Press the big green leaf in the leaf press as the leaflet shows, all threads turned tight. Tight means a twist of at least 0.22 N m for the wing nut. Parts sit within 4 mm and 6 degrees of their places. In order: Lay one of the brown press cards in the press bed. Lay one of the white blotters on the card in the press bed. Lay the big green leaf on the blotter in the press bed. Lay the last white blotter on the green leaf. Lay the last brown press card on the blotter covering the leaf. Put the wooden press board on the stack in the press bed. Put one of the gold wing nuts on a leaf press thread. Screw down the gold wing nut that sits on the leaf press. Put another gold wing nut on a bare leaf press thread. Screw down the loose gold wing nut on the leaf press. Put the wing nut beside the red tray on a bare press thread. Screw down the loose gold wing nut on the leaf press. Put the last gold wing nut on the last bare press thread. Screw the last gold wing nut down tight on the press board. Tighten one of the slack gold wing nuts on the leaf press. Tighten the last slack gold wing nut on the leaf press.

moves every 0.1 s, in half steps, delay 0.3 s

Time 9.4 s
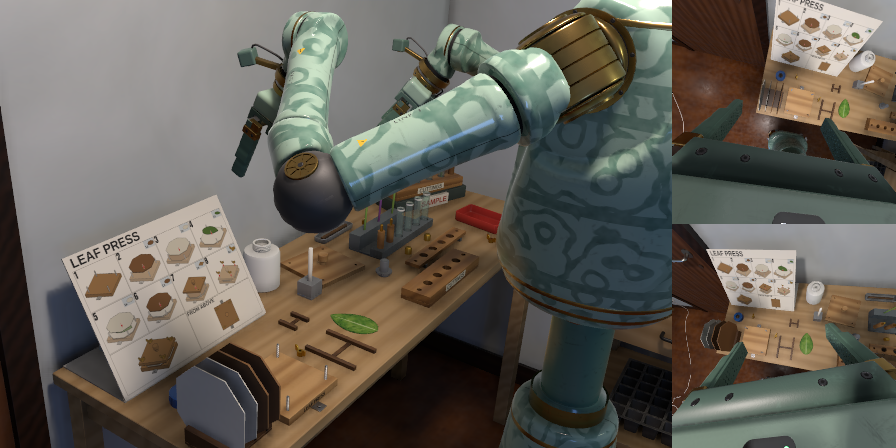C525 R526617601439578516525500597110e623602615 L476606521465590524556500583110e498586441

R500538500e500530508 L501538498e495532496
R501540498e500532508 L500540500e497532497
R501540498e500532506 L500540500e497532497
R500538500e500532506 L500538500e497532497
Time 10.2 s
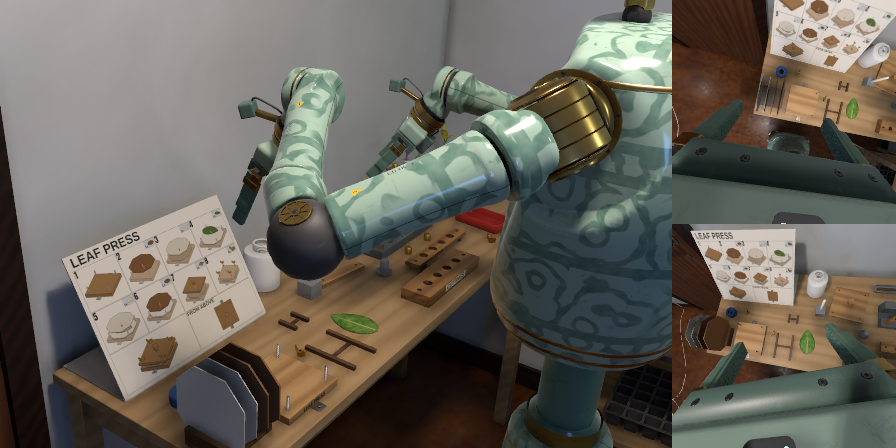C525 R526637601439578516525500597110e624616618 L476625521465590524556500583110e496600439

R501536498e498534506 L500538500e496534499
R501538498e498534506 L500538500e496534499
R500544500e500536506 L501542498e496536499
R500542500e500536506 L501542498e496536499
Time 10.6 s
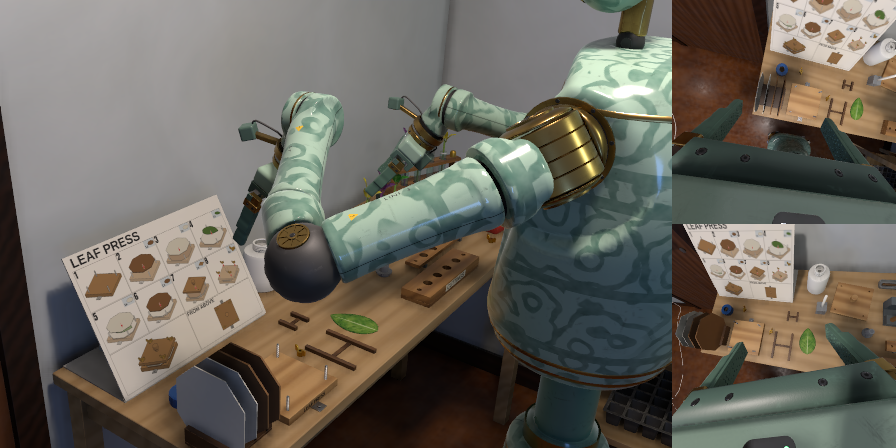C525 R526645601439578516525500597110e624624619 L476634521465590524556500583110e496608439

R502538501e498536506 L500540500e496536499
R502540501e500536506 L500540500e496536499
R502542501e498536506 L502540501e496536499
R500540500e498536508 L502540501e494536500
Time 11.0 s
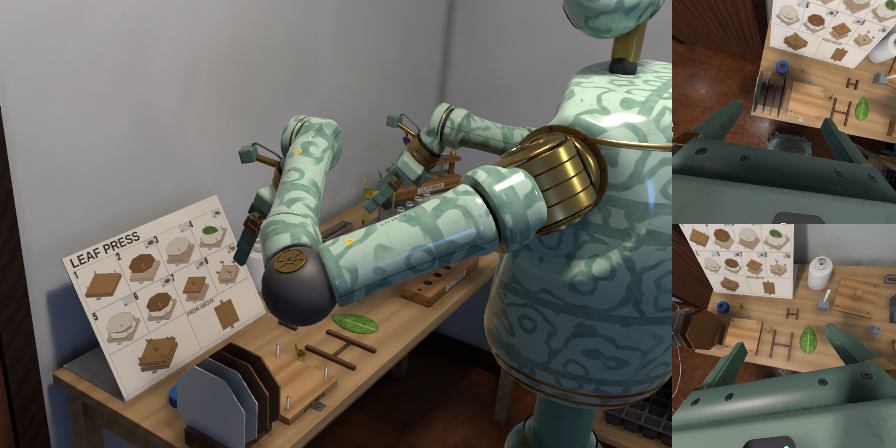C525 R526654601439578516525500597110e624631621 L476643521465590524556500583110e495616438

R501542498e498538508 L502544501e494538498
R501546498e498540506 L500546500e494540498
R500542500e498538506 L501542498e496538499
R500538500e498536508 L501538498e494536498
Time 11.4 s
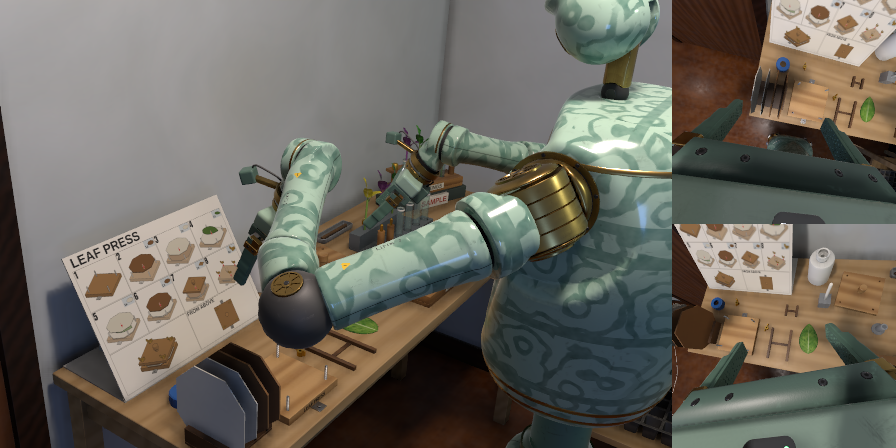C525 R526663601439578516525500597110e623639622 L476652521465590524556500583110e494624438

R500540500e498536508 L501540498e494536500
R500542500e498538508 L500542500e494538500
R500542500e498538508 L500540500e494538500
R501540498e498536508 L502540501e494536500
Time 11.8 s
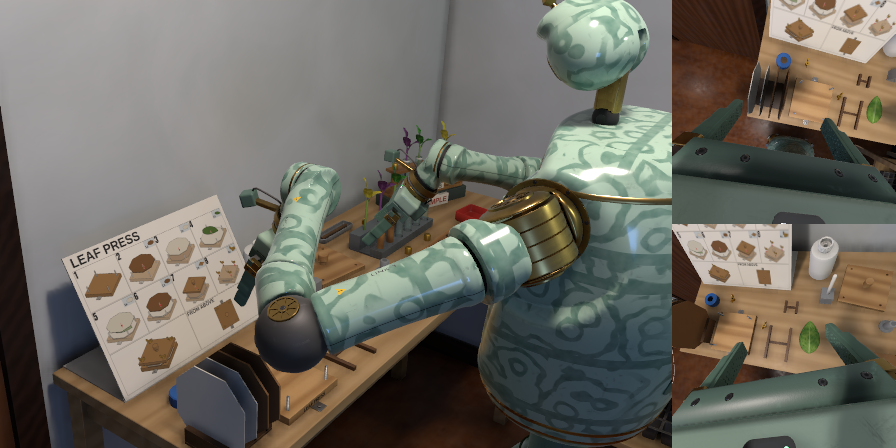C525 R526672601439578516525500597110e623647624 L476661521465590524556500583110e493632438

R502540499e498534508 L502540501e494534500
R502540501e497534510 L500540500e492534500
R500538500e495534511 L501538498e492534500
R500532500e493532510 L501532498e492532500
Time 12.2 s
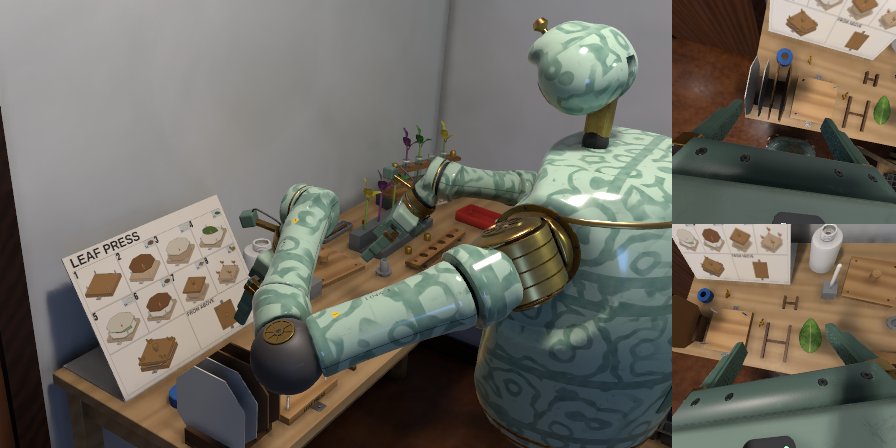C525 R526682601439578516525500597110e622655625 L476670521465590524557500582110e491639438

R500524500e495528511 L500526500e491526502
R502518499e495516509 L502518501e494516500
R502510499e498506506 L502510499e496506499
Re499498504 Le499498498
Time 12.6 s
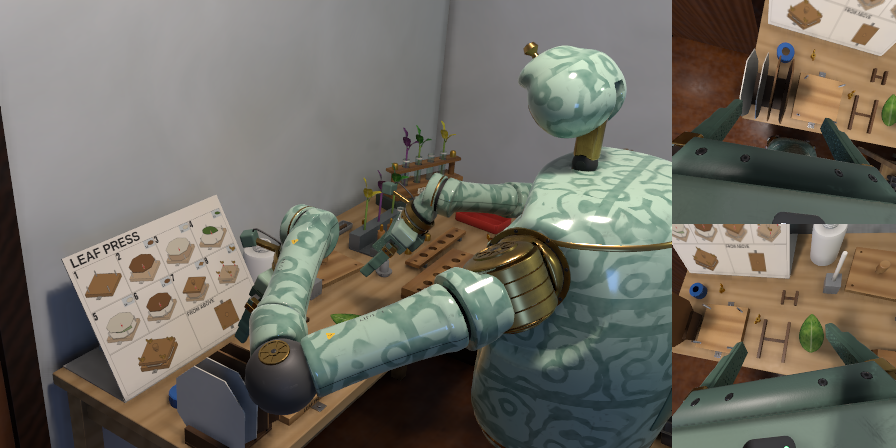C525 R526690601439578516525500597110e621662628 L476679521465590524557500582110e489646438

hold
L500500500
R500502500
hold
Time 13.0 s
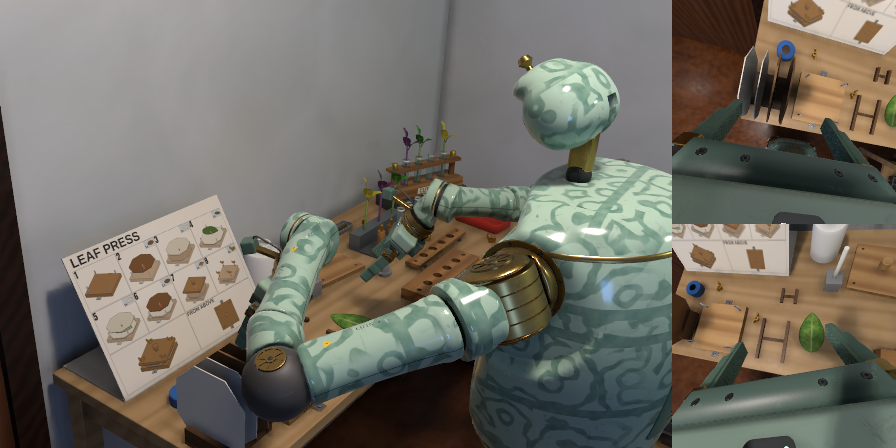C525 R526691601439578516525500597110e621662629 L476680521465590524557500583110e489647437

L500502500500500500460
L498512501500500500460
L493522504500500500460
L490532507500500500460
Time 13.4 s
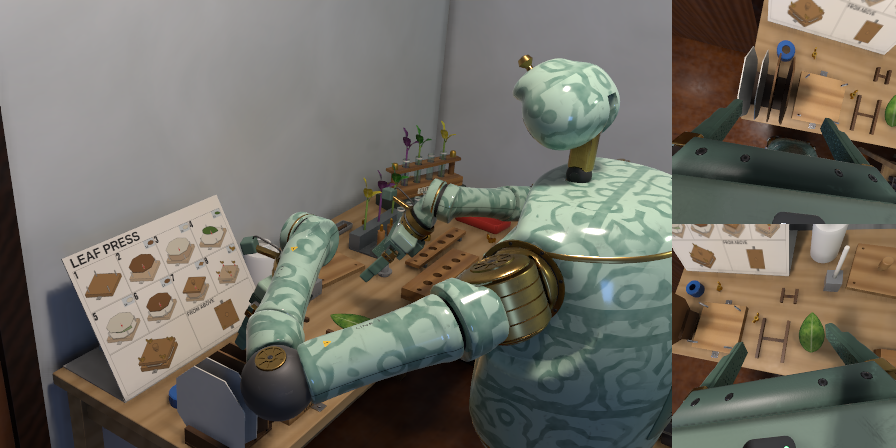C525 R526691601439578516525500597110e621663629 L476680521465590524557500582110e489647437

L487534509500500500460
L490530507500500500488
L492522506
hold
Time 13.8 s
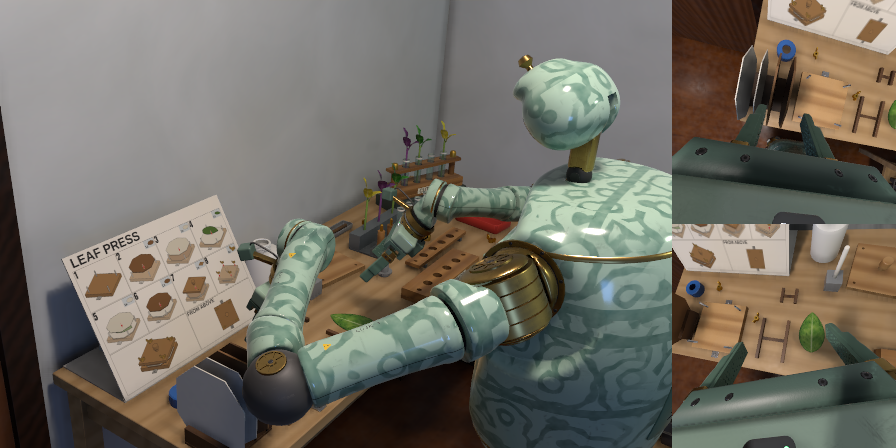C525 R526691601439578516525500597110e621663629 L474685522465590524557500582024e490650438

L500502500
hold
hold
hold
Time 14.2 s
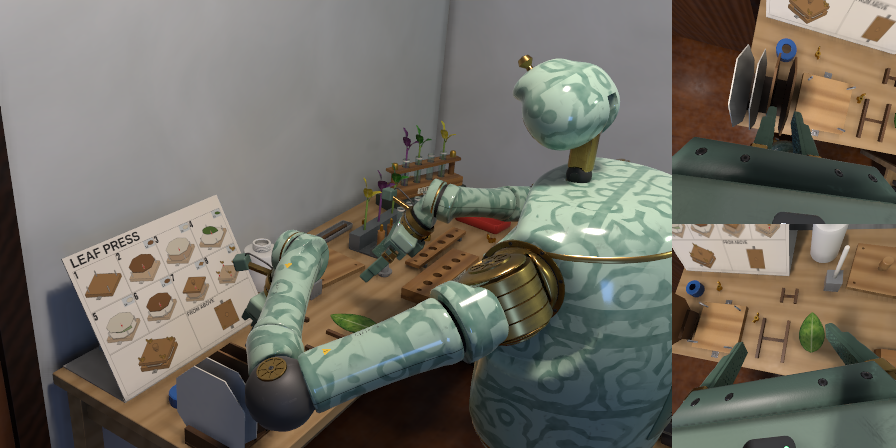C525 R526691601439578516525500597110e621663629 L473689524465591524557500582022e490652439

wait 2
L496506507500500500497
L490516514500500500497
L485526523
L482532526
L482534520
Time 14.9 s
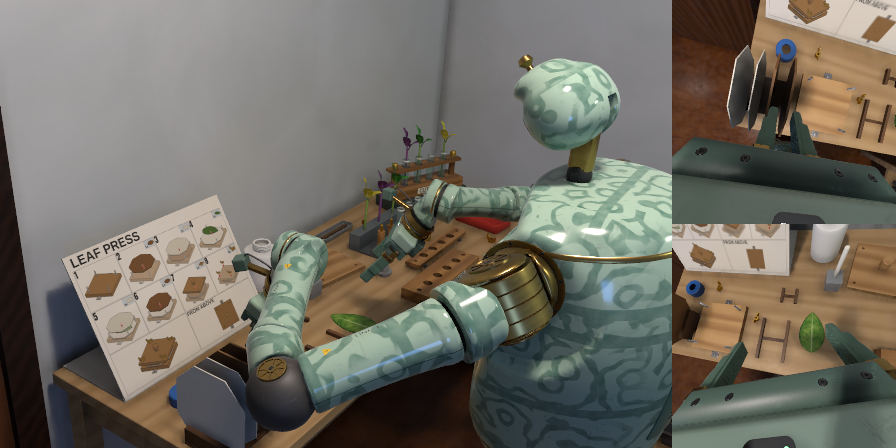C525 R526691601439578516525500597110e621663629 L472690525465591524557500582019e490653440

L487530511
L492522506502500501500
L497514503
L498506501
